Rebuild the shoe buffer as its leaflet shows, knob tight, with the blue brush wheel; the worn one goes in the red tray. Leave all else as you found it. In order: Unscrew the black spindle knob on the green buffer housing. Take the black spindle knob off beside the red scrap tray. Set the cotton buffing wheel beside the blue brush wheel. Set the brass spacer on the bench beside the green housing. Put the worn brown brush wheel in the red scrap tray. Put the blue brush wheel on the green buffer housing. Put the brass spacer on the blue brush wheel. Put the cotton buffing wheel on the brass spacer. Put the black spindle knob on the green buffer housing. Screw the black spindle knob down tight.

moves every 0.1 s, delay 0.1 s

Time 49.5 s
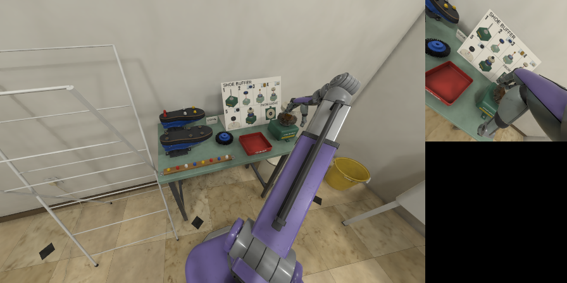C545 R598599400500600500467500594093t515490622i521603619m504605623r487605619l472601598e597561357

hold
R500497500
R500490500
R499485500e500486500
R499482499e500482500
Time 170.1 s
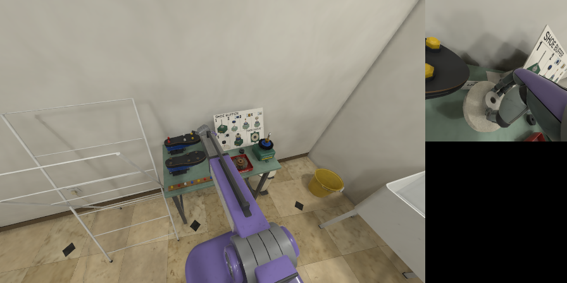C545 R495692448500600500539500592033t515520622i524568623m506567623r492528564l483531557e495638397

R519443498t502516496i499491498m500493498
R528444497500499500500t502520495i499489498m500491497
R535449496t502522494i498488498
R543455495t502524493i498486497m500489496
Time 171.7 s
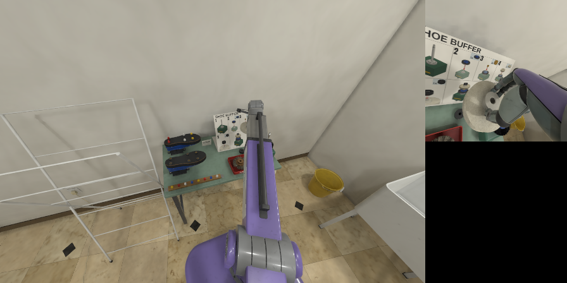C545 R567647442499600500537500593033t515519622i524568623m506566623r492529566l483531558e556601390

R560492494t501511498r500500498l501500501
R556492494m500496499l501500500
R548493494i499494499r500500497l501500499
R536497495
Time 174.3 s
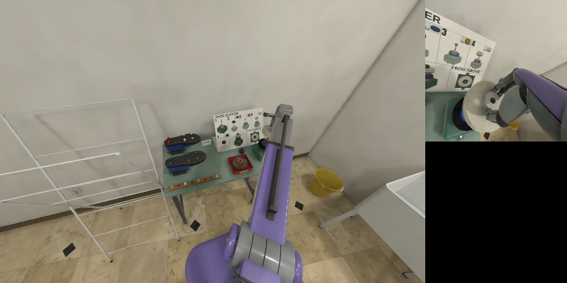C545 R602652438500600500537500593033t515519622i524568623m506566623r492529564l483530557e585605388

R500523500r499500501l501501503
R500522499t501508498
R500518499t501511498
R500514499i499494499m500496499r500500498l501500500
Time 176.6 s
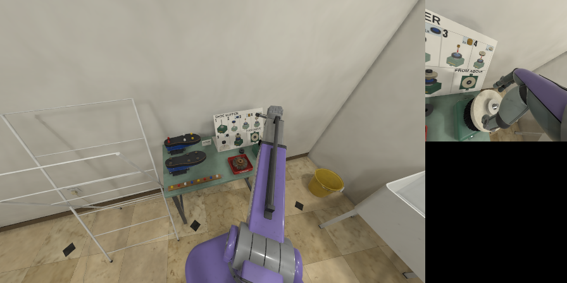C545 R594655439500600500547500588064t515506622i524586623m506585623r491530575l482531566e576607389

R449519506500520500500t500502500l500501502
R452528505500518500500t500502500l500500502
R457536505500517500500
R465544504500514500500
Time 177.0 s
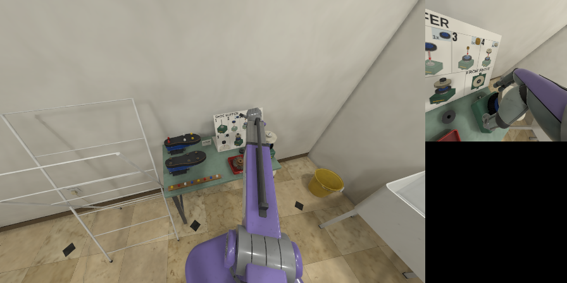C545 R573664442500600500570500572063t515508622i524587623m506586623r491531578l482532570e555613394

R473549503500511500500
R480554502500508500500
R486556501500505500500
R492554500500503500500
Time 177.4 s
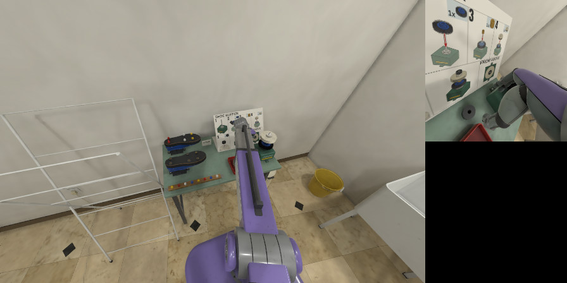C545 R563684443500600500579500561063t515509622i524587623m506586623r491531578l481532571e542629398

R496550499
R499541499
R500530499
R501518499
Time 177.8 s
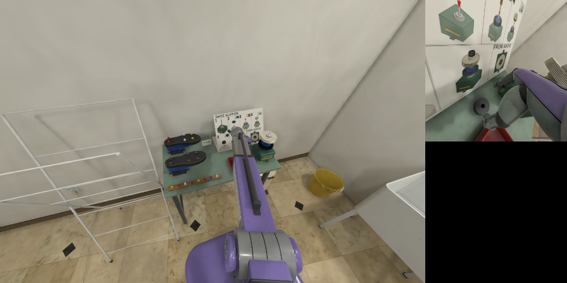C545 R561701443501600500581500559063t515509622i524587623m506586623r491531578l481532571e540646399

hold
hold
hold
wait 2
R499510499t500503500i500501500m500497500
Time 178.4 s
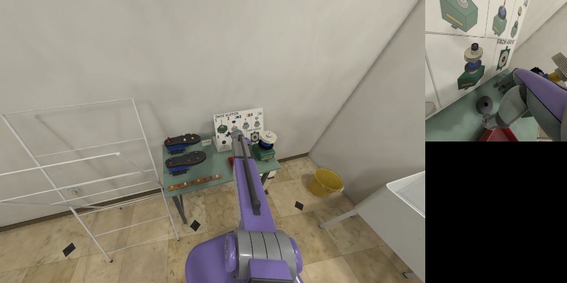C545 R561705443500600500581500559063t515509622i524587623m506586623r491531578l481532571e540650399

R498521499t500507500i500497500m500493500
R499524499t500510500i500493500m500490500
R500518500t500509500i500491500m500489500
R500510500t500507500i500492500m500495500
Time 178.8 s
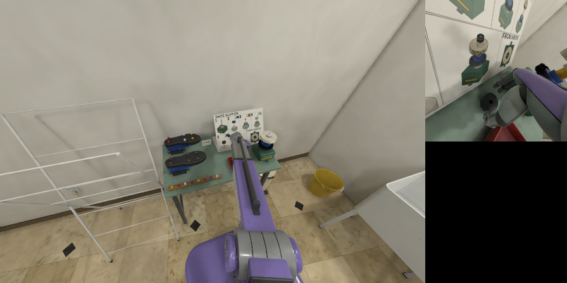C545 R561711443500600500581500559055t515513622i524585623m506581623r491531578l481532571e540655399

R500504499i500492500m500495500
Rt500504500i500492500m501496500
Rt500500499i499493499m500496499l501501500
Rt501516494i498488497m500489496r500499496l501500497
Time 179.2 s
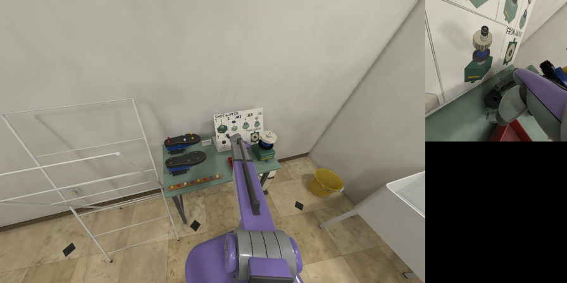C545 R561715443500600500581500559038t515521623i524573623m506573623r491531578l481532571e540658399

Rt503531488i498482496m499483494l502499496
Rt504533487r500499496
R500498500t503528490r500499496l502500496
R500493500t502525492i498485497r500499496l502500496
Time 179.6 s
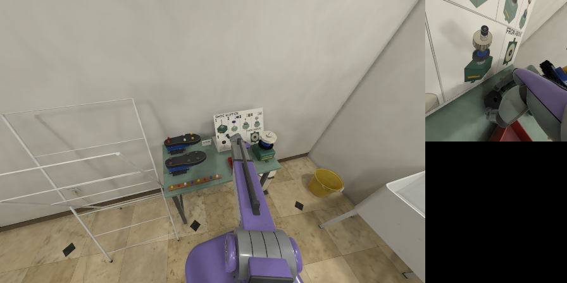C545 R561715443500600500581500559034t515522621i524570623m506571622r492530575l483531567e540658399

R500488500t502521494i498486497m500486496r500499496l501499496
R501482499t501517495i499489498m500489497r500499496l501499496
R501480499t501514497i499491499m500491498r500499496l501499496
R501480499t501511498i499493499m500493498r500499496
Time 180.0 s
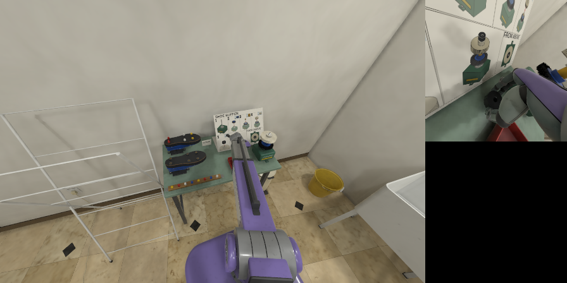C545 R561711443500600500580500559034t515521622i524570623m506570623r492529571l483530562e540655399

R500483500t501510498i499494499m500494498r500499496l500500498
R500490499t501509498i499496499r500500496l500501499
R500496499t501510498m500495499l500501499
Rt501512498r500500497l500501499
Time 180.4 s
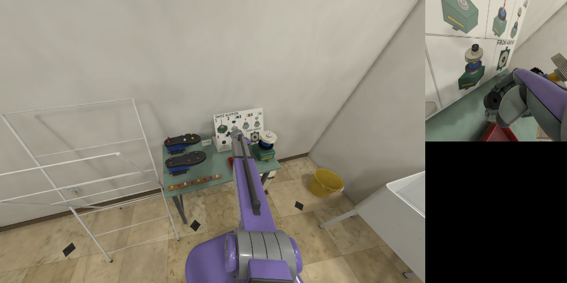C545 R561705443500600500581500559035t515519622i524569623m506570623r492528567l483530558e540649399

Rt501515496i499494499m500494498r500500497
Rt501516496i499493499m500492498
R500493500t501517496i499491499m500490497r500501498
R500483500
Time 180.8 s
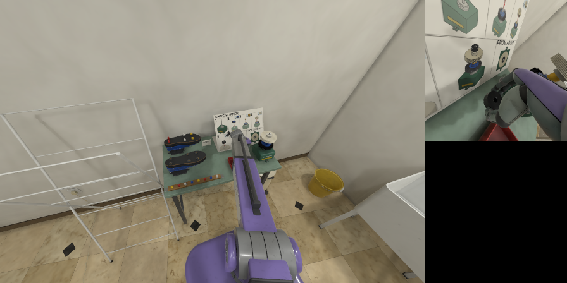C545 R561705443500600500581500559035t515520622i524570623m506570623r492528564l483531556e540649399

R501470499500499501500
R502458499500498500500t501513498i499492499m499491498
R504449498500496500500t501511498i499493499m499492498
R506443498500493500500t501510498i499494499m500493498
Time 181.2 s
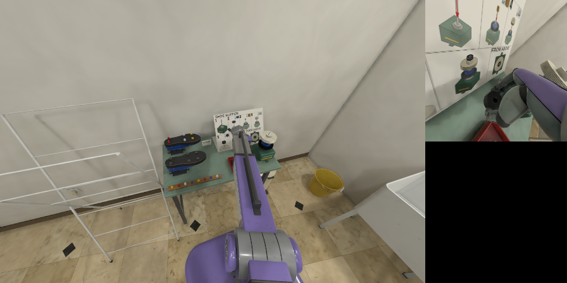C545 R561695443500600500580500560035t515520622i524569623m506570623r492529564l483531556e540641398

R510442498500489500500t501509498m500494498
R513446498500485500500t501508498i500495499m500495498l501500501
R516454497500481500500r499500500l501500502
R517464497500480500500t501510498
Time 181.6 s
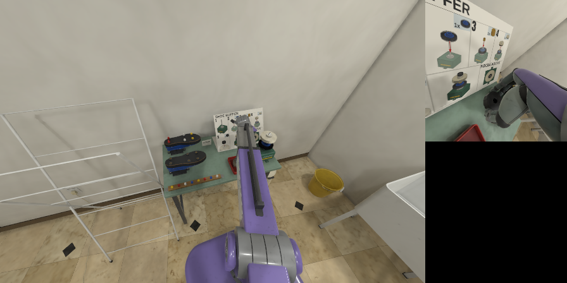C545 R565673443500600500571500571035t515518622i524568623m506569623r492529564l483531556e545623395

R518474497500479500500t501515497i499494499m500494498
R518482497500479500500t502521495i499492498m500492497
R518487497501479500500t502522495m500491497l501500500
R517491497501480501500t502521495r500500498
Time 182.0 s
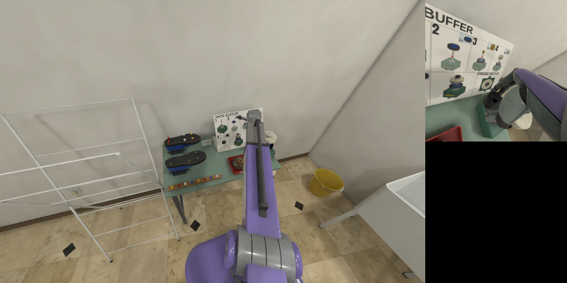C545 R571662442500600500549500587035t516519622i524568623m506569623r492529565l483531557e556613391

R517492497500480501500i498491499m500490497
R517492497500479500500t501519496
R518492497500479500500
R518492497500479500500t501515496i499491498m499491497
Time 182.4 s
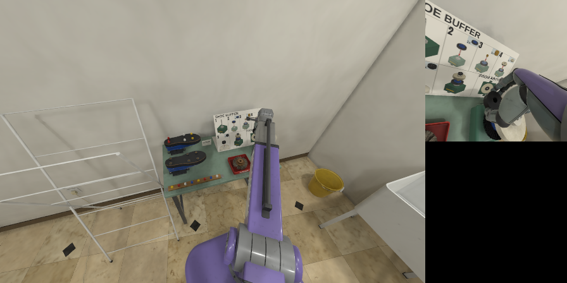C545 R577659441500600500526500596034t516520622i524569623m506569623r492529564l483531557e568611389

R517492497500480500500t501511498i499493499m499492498
R517492497500480500500t501508498i499495499m500493498
R517492497500480500500t501507499m500494498l501500501
R518492497500479501500t500507499m500495498r499501500l501500503
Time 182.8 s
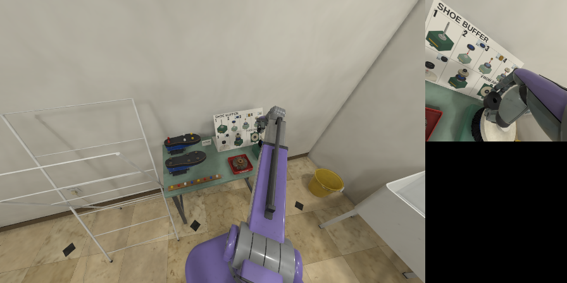C545 R584656440500600500495500600035t516519622i524568623m506569623r492529564l483531557e580608389

R517492497500479501500t500508499r499501501
R517492497500479500500t500513497i500495499m500494498r500501500
R517492497500480500500t501517497i500494499m500493498r500500498l501500500
R517492497500480500500t501518496i499494499
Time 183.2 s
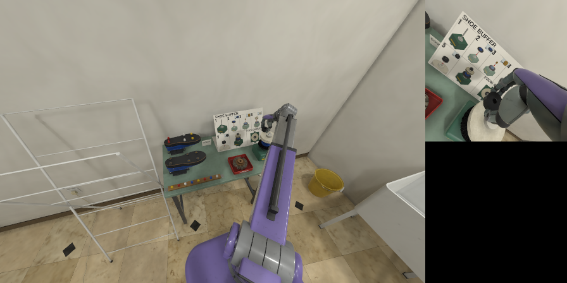C545 R591653439500600500467500594035t515517622i524568623m506568623r492529566l483531558e593606392

R516493497500480500500
R516493497500481500500t501514497
R514495497500484500500t501512498m500493498
R511499498500487500500t501511498i499494499l500501500
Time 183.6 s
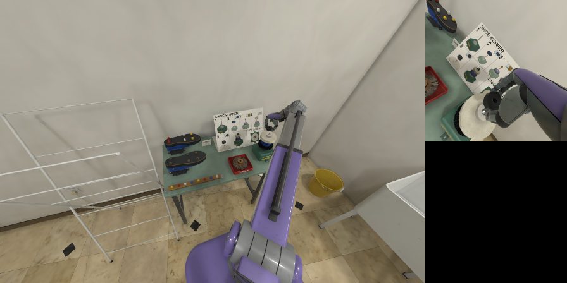C545 R597651438500600500443500582035t516519622i524568623m506569623r492529565l483531557e604603395

R507505499499491500500t500509498i500495499m500494498
R503512499499495500500t500507499i500496499m500495498l501500501
R501513499r499500500l501500503
Rt501510498
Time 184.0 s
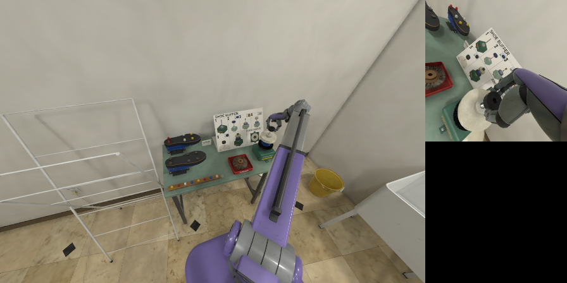C545 R600652438500600500433500574035t515518622i524568623m506569623r492529564l483531557e609605398

Rt501514497i499495499m500494498l501500502
Rt501516497i499494499m500493498r500500498l501500500
Rt501517496l501500499
Rr500500497
